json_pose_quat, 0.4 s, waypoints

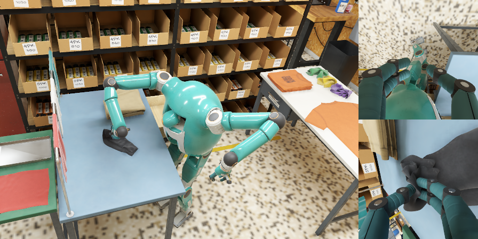R 374 -310 874, -18 -73 -66, 15 64 -75, 0, tips 0 -12 145, 12 5 146, -12 4 146. L 162 415 961, -11 -23 -97, 91 -41 0, 27, tips 0 23 146, 12 -21 147, -12 -21 147. Base. Camera 1125 980 2279, -55 -52 -65, -74 66 10
{"right": {"position": [0.374, -0.310, 0.874], "rotation": [0.051, -0.105, -0.904, 0.411], "gripper": 0.000, "thumb": [0.000, -0.012, 0.145], "index": [0.012, 0.005, 0.146], "middle": [-0.012, 0.004, 0.146]}, "left": {"position": [0.162, 0.415, 0.961], "rotation": [0.069, 0.831, 0.541, -0.110], "gripper": 0.027, "thumb": [0.000, 0.023, 0.146], "index": [0.012, -0.021, 0.147], "middle": [-0.012, -0.021, 0.147]}, "base": [0.000, 0.000, 0.000]}

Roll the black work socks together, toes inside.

{"right": {"position": [0.377, -0.294, 0.871], "rotation": [0.042, -0.073, -0.878, 0.470], "thumb": [0.000, 0.013, 0.131], "index": [0.012, -0.015, 0.136], "middle": [-0.012, -0.014, 0.136]}, "left": {"position": [0.163, 0.415, 0.961], "rotation": [0.069, 0.833, 0.538, -0.109], "index": [0.012, -0.021, 0.146]}}
